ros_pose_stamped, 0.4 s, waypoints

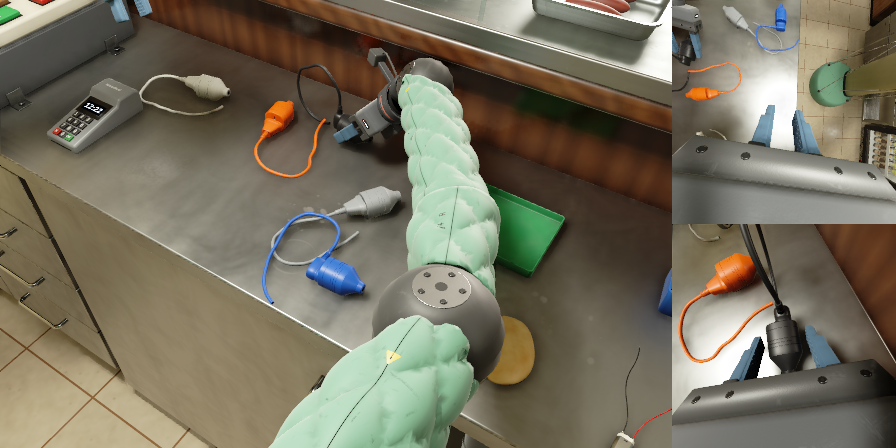R 1084 117 25, 10 68 -73, 99 -14 0, 58. L 808 304 319, -16 -44 -89, -98 17 9, 25. Camera 321 -343 698, 58 38 -72, 55 -84 0
right_pose: {position: {x: 1.0838, y: 0.1168, z: 0.0247}, orientation: {x: -0.703, y: -0.608, z: -0.280, w: 0.241}}
right_gripper: {position: 0.0581}
left_pose: {position: {x: 0.8083, y: 0.3040, z: 0.3189}, orientation: {x: 0.634, y: -0.736, z: 0.117, w: 0.207}}
left_gripper: {position: 0.0251}

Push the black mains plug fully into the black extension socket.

right_pose: {position: {x: 1.0632, y: 0.0868, z: 0.1038}, orientation: {x: -0.703, y: -0.608, z: -0.280, w: 0.241}}
left_pose: {position: {x: 0.8080, y: 0.3038, z: 0.3191}, orientation: {x: 0.634, y: -0.736, z: 0.117, w: 0.207}}
